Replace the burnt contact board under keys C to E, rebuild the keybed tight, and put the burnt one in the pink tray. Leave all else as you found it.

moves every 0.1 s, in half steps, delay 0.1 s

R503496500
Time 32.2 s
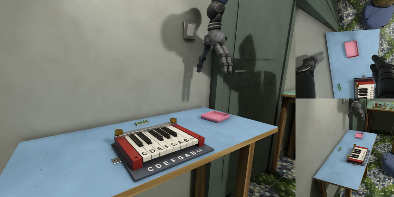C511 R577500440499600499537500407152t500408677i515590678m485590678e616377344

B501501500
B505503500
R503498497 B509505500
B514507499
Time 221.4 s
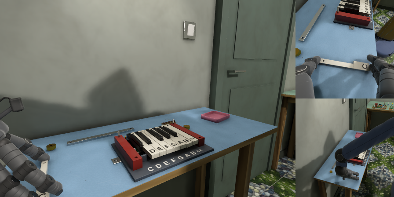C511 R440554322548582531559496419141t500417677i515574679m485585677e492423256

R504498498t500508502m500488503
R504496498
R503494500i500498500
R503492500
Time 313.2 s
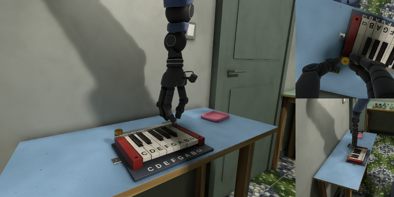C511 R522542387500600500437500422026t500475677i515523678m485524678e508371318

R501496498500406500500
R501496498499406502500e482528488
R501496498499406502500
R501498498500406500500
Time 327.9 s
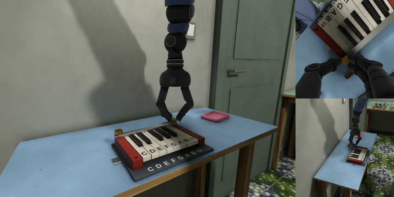C511 R522543387499600500405499531017t500479676i515517677m485520678e516362329

Rt500495500i500508501
hold
R503496497500490500500t500498501i500503501m500501500
R504496498500456500500
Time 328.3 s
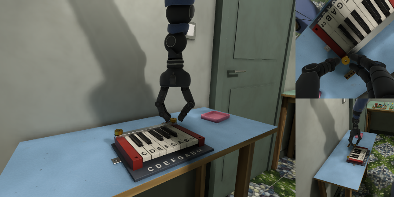C511 R522543387499600500403500524027t500474676i515524678m485524678e516363328

R503496500500422500500
R501496498500408500500
R502496501500406500500e477528484
R502494501499406502500
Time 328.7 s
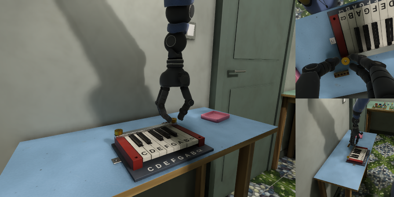C511 R522542387500600500407500464028t500474677i515524678m485524678e511367322

R503494500499404502500
R503496500500404500500
R501496498500406500500e480530484
R500496500500406500500
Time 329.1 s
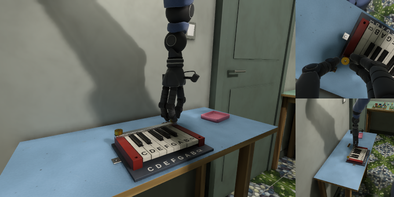C511 R522542387500600500454499411028t500474677i515524678m485524678e507372317

R500496500500406500500
R501498498500406500500e480532486
R501498498499406502500
R501496498499404502500
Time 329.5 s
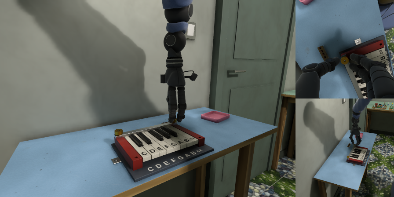C511 R521542387499600499524500403028t500474677i515524678m485524678e503378312

R503496500500404500500
R501498498502406501500e483532486
R501498498500406500500
R501498498500406500500
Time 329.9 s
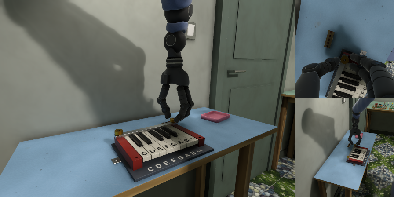C511 R521542387500600500583500445028t500474677i515524678m485524678e499384307

R501498498500408500500e485532490
R503496497499406502500
R504496498499406502500
R504498498500406500500
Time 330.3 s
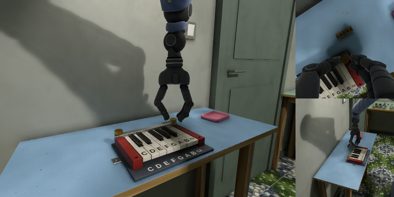C511 R521542387499600500598501522028t500474677i515524678m485524678e496390303

R503498497500406500500e488532490
R503498497500406500500
R504496498500406500500
R504496498500406500500e489530494
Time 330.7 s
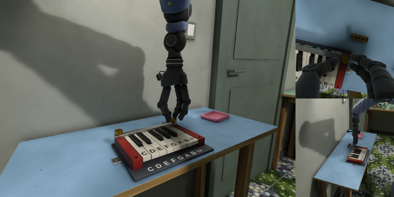C511 R522542387500600500565500576028t500474677i515524678m485524678e493397299

R504498498500406500500
R503500500499404502500
R503500500500404500500
R504500498500408500500e491530495
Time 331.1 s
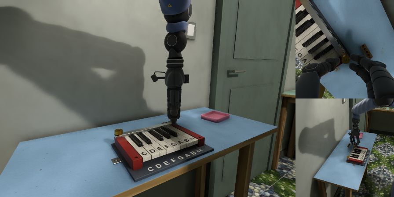C511 R522543387499600500489500599028t500474677i515524678m485524678e491404296

R504500498500408500500t500506500i500495500m500494500
R503500500500406500500
R503500500500410500500t500506500i500495500m500494500e493530499
R504498498498442499500t500506500i500495500m500494500
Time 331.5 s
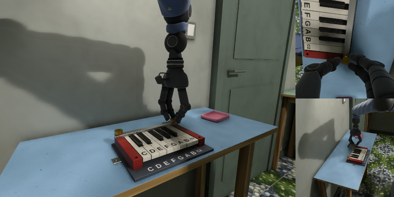C511 R522543387499600500430499571017t500480677i515520678m485519679e489409295

R503496500500480500500t500501500i500495500m500499500
Ri500495500
R503498497500500500500t500507497i500497499m500494498
R504498498500504500500t500514495i500494497m500489496
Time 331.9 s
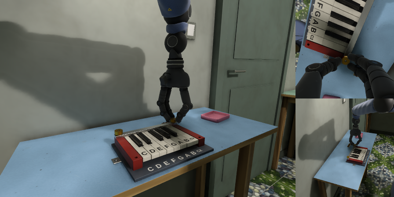C511 R522543387499600500427499568015t500481677i515517679m485519679e489410294

R503498500500536500500t500514494i500493496
R501498498499574502500t500513495i500492497m500488496
R501496498499592502500t500514494i500491497m500487495e506476518
R501496498500594500500t500516493i500490496m500485494
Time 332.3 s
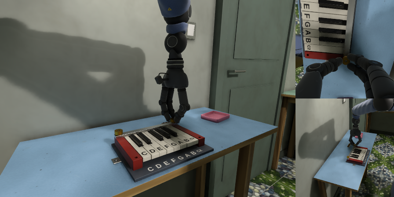C511 R522543386499600499465500594012t500483676i515516677m485518679e490406296

R503498500500480500500t500517493i500489496m500483494
Ri500490496
Rm500484494
Ri500489496m500486494
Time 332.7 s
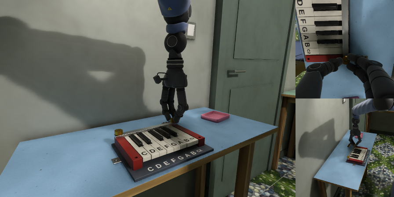C511 R522543386499600499457500590009t500484676i515516677m485516678e490408296

Rt500512495i500491497m500489496
R501500498502504501500t500508497i500494498m500492497
R501500498502524501500t500504499i500497499m500495498
R501500498500542500500t500503499i500498499m500496498e502490510
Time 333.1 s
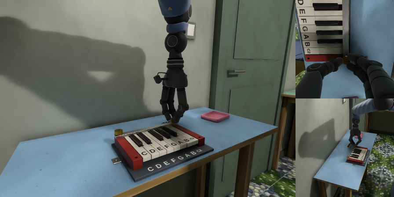C511 R522543386499600500468500595011t500484676i515516677m485517679e490407296

R501500498500546500500
R503500500500542500500
R503500500500536500500i500500501m500492497
R506500499500526500500t500503499i500500501m500494498
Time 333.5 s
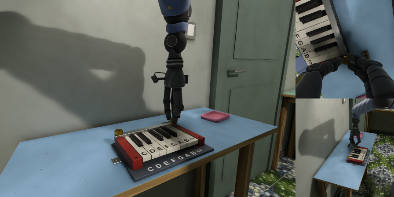C511 R521543386499600499496501600012t500483676i515514677m485519679e491404297

R506498499500514500500t500501500i500501501m500498500
Rt500499500i500502500m500501500
Rt500498500i500504500m500502500
Rt500496500i500506500m500503500
Rt500495500i500507501m500504500
